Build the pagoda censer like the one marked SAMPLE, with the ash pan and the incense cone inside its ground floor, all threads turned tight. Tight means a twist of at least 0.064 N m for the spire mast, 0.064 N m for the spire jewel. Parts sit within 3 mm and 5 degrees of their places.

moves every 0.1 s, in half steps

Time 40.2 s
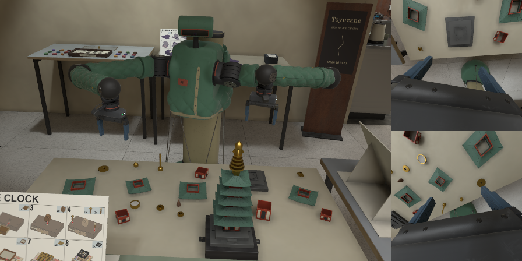C526 R416659561500600500406500533110e352621669 L576647582500600500406500533110e675615657

R499498504 L499496504
R499496504 L499494502
R499490502e509498490 L499488502e494488492
R499482502e509490490 L499482504e494480492
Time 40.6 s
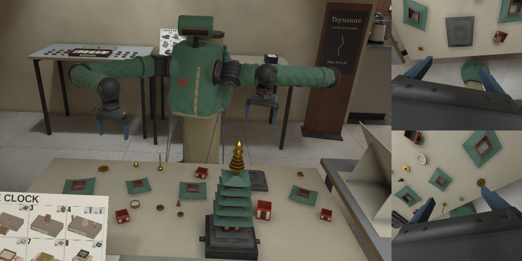C526 R416658561500600500406500533110e352621669 L576646582500600500406500533110e675614657

R499474504e509484490 L499474504e494472492
R499468504e509478490 L499468504e494466492
R499462504e509470490 L499460502e493460489
R499456502e509464490 L499454502e493452489
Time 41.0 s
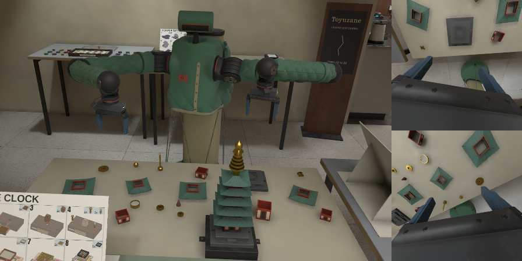C526 R416651561500600500406500533110e352614669 L576639582500600500406500533110e675608657

R499450502e510460489 L499450504e492448491
R499444504e512460489 L499444504e493448489
R499444504e512460489 L499444504e493450489
R499450502e510460489 L497450501e493450489
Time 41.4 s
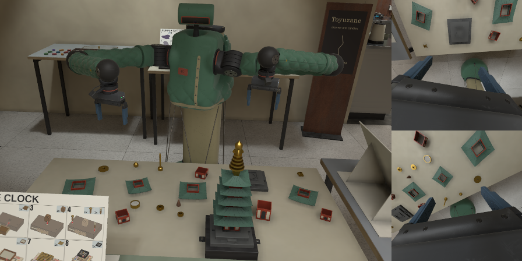C526 R416639561500600500406500533110e352604669 L576628582500600500406500533110e675598657

R499452502e510460489 L497452501e493448489
R499454504e509462490 L499454504e494450492
R499454504e509462490 L499454504e494450492
R499456504e510462489 L499454504e492452491
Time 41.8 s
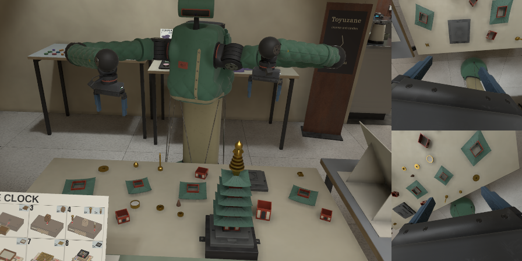C526 R416630561500600500406500533110e352594669 L576618582500600500406500533110e675588657

R499456502e512464489 L499454504e493454489
R497454501e510464489 L499454504e493454489
R499454504e510462489 L499454502e493450489
R499452504e510460489 L499452502e492448491
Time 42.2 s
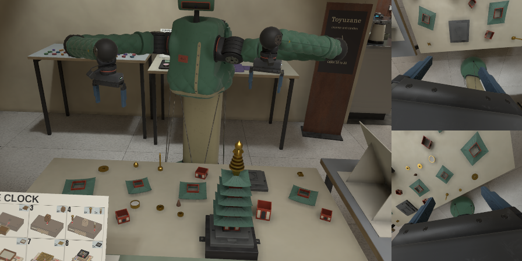C526 R416620561500600500406500533110e352585669 L576608582500600500406500533110e675578657

R499456504e512464489 L499454504e492452491
R499462504e512472489 L499460504e493460489
R499462502e510472489 L497460503e493460489
R499460502e512466489 L497460503e493454489
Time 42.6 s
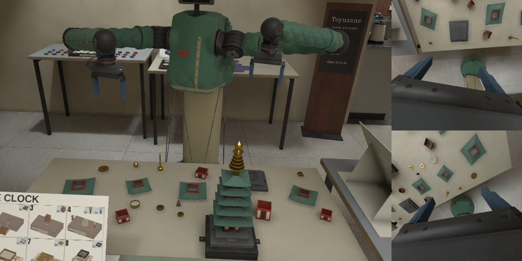C526 R416612561500600500406500533110e352576669 L576600582500600500406500533110e675570657

R499458504e512466489 L499458504e493456489
R499460504e510470489 L499460504e493458489
R499456504e512466489 L499456504e493452489
R499454504e512464489 L499454504e492450491
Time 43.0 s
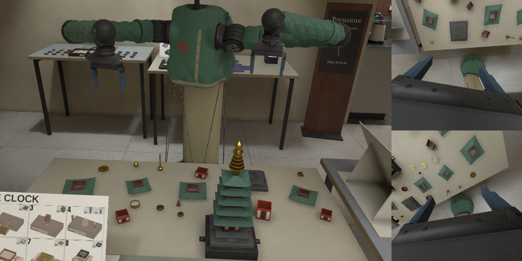C526 R416603561500600500406500533110e352567669 L576591582500600500406500533110e675561657

R499458504e512468489 L499458504e493456489
R499462504e513470487 L499458504e493456489
R499458502e513466487 L499458502e493454489
R499454504e513464487 L499454504e493452489
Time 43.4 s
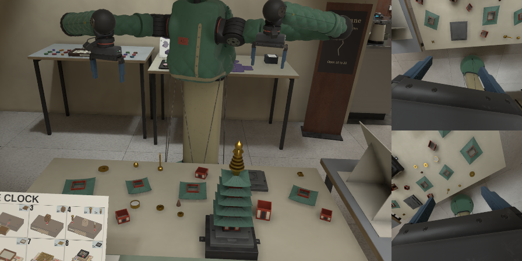C526 R416594561500600500406500533110e352559669 L576583582500600500406500533110e675553658

R499450504e512460489 L499450504e491448489
R499458504e512466489 L499456504e493452489
R499460504e513468487 L499458504e491454489
R497460503e513466487 L497458503e491454489
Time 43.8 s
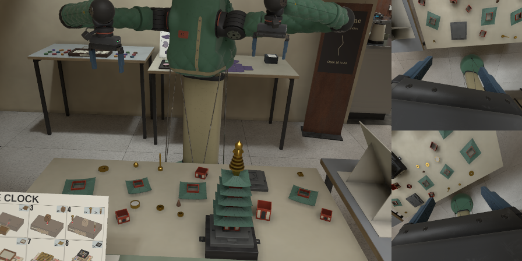C526 R416585561500600500406500533110e352549669 L576573582500600500406500533110e675543658

R497462503e513470487 L497460503e493458489
R499460502e513470487 L499460504e493458489
R499456502e513466487 L499458504e493454489
R499460504e513466487 L499460504e493454489
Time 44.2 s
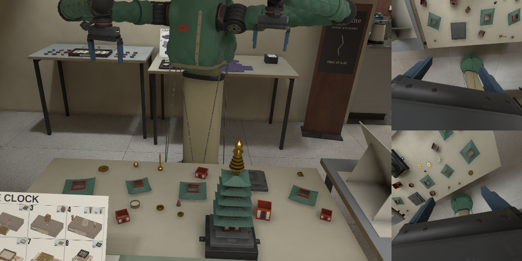C526 R416577561500600500406500533110e352541669 L576565582500600500406500533110e675535658

R498466506e510470489 L499464504e493456489
R499474504e513476487 L499472504e493460489
R499480504e513486487 L499480504e493472489
R499488504e513496487 L499488504e491482489
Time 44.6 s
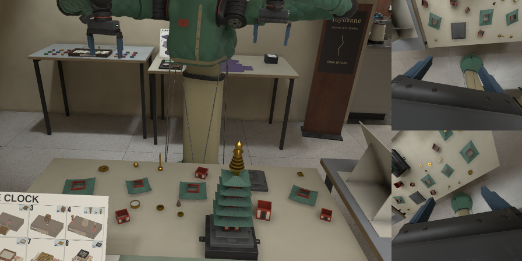C526 R416572561500600500406500533110e351535669 L576561582500600500406500533110e675528658

hold
hold
hold
hold
hold
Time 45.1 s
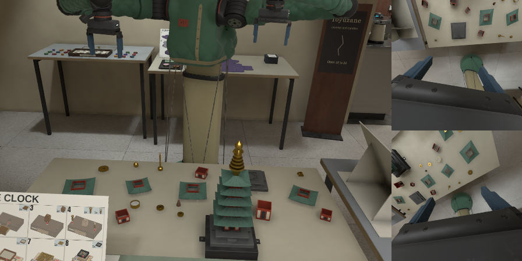C526 R416572561500600500406500533110e351534669 L576560582500600500406500533110e675528658

B501500501
B504501503
B508503506
B512504509
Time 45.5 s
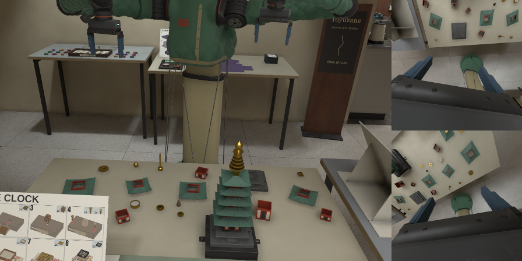C526 R418572559500600500405500532110e352534666 L577560581500600500405500532110e676528658

B515505512
B518506514
B521507517
B524508519
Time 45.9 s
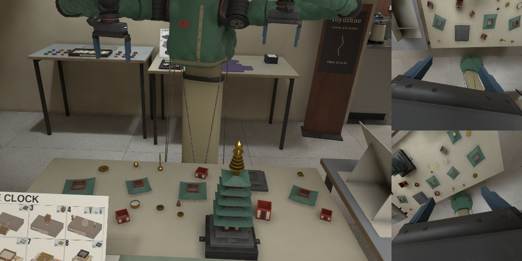C526 R426572548500600500404500529110e357534651 L584561576500600500404500529110e680528657

B526509520
B528509522
B529509523
B530510524
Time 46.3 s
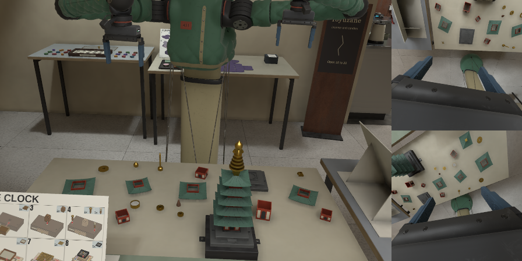C526 R441572528500600500402500522110e364534628 L597560568500600500402500522110e687528656

B531511524
B530510524
L498494506 B530510524
B529510523
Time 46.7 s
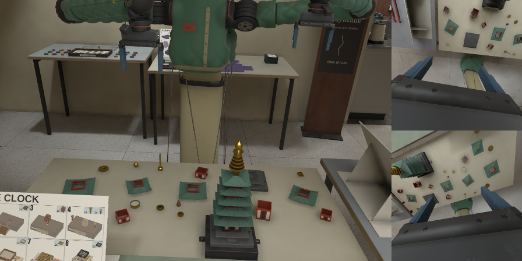C526 R459572510500600500401500514110e375534604 L612560561500600500401500514110e694528655

B528509522
B527509521
B525508519
B522507517
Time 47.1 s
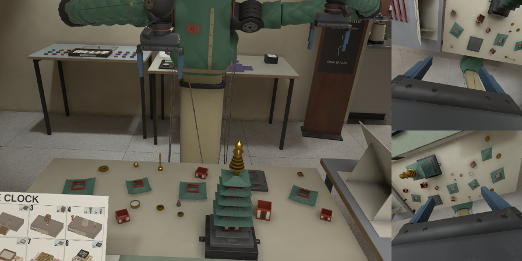C526 R475572495500600500400500508110e385534583 L624560556500600500400500508110e701528655

B519507515
B516505513
B513504511
B509503507
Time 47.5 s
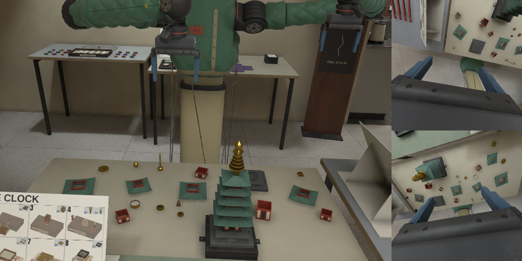C526 R486572486500600500400500504110e392534571 L633560553500600500400500504110e705528655

B505502504
hold
hold
hold
